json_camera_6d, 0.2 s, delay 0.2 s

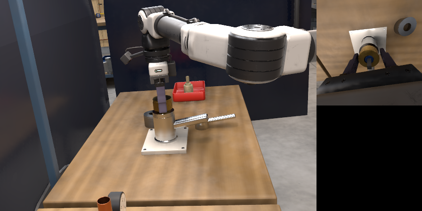R 11 -5 978, 11 94 33, -1 -33 95, 61. Base. Camera 431, -10 -94 -33
{"arm": {"position": [0.011, -0.005, 0.978], "rotation": [-0.994, 0.107, 0.022, -0.014, -0.326, 0.945], "gripper": 0.061}, "base": [0.000, 0.000, 0.000]}

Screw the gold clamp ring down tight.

{"arm": {"position": [0.011, -0.005, 0.977], "rotation": [-0.613, 0.319, -0.723, -0.783, -0.120, 0.611], "gripper": 0.061}, "base": [0.000, 0.000, 0.000]}
